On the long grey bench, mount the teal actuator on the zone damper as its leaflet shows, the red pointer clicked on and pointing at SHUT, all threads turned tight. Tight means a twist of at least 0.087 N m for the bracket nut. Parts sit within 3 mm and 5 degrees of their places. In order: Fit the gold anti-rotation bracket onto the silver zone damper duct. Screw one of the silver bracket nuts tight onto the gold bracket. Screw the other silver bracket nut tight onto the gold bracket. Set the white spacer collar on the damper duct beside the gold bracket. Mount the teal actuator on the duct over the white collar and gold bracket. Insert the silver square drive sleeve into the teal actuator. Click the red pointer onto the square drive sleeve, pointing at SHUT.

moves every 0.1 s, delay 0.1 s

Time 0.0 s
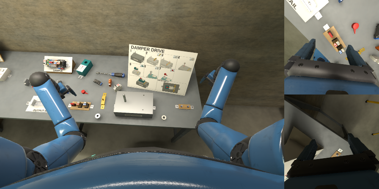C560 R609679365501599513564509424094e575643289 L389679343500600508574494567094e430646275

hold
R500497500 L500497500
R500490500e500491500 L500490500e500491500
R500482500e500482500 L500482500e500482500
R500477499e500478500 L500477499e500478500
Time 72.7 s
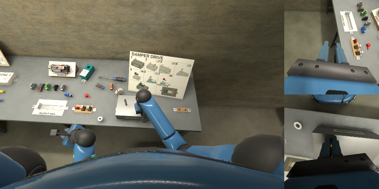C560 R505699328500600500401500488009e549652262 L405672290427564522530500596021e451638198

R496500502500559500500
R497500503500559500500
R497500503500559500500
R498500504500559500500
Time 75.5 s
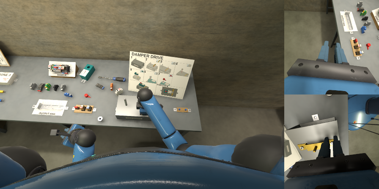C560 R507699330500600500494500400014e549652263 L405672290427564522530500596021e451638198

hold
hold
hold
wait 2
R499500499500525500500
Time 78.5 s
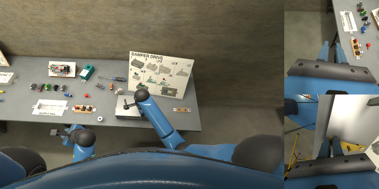C560 R503700329500600500451500587014e548652264 L404672290427564522530500596021e451638198

R500500497500439500500
R502500498500440500500
R504499499499441500500
R505499500500441500500
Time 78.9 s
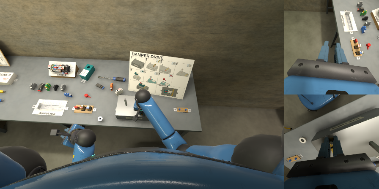C560 R504700328500600501401500515014e550652262 L405672290427564522530500596021e451638197

R505500501500441500500 L501499500
R504500502500441500500
R503500503500441500500
R501500504500441500500
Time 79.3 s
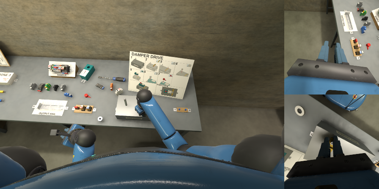C560 R506700328500600500427500432014e549652262 L405671290427564522530501596021e451638197

R500500504501445500500
R499499504501466500500
R500499502500489500486
hold
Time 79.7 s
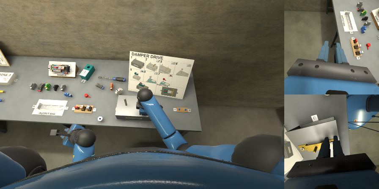C560 R507699330500600500492500400014e549652263 L405671290427564522530500596021e451638198

R500500500500500500500
hold
hold
hold
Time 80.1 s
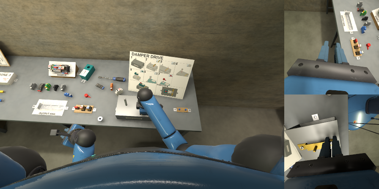C560 R507699330500600500493500400010e549652263 L405671290427564522530500596021e451638198

R499500499500525500500
R499500497500550500500
R498500497500558500500
R497500497500559500500
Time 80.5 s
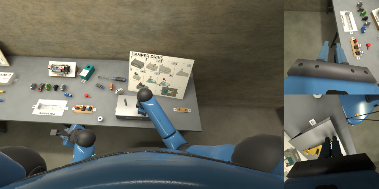C560 R506699329500600500458500409009e550652263 L405671290427564522530500596021e451638198

R497500498500559500500
R496500499500559500500
R496500500500559500500
R496500501500559500500
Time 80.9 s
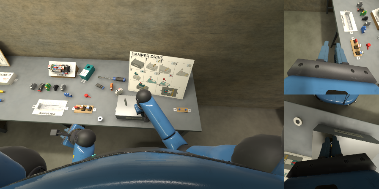C560 R505699328500600500403500477009e549652262 L405672290427564522530500596021e451638198

R496500502500559500500
R497500502500559500500
R497500503500559500500
R498500504500559500500
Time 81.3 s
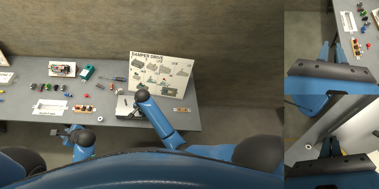C560 R503699328500600500421500562009e549652263 L405672290427564522530500596021e451638198

R499500504500558500500
R500500504500554500510
R500500503500534500505
hold
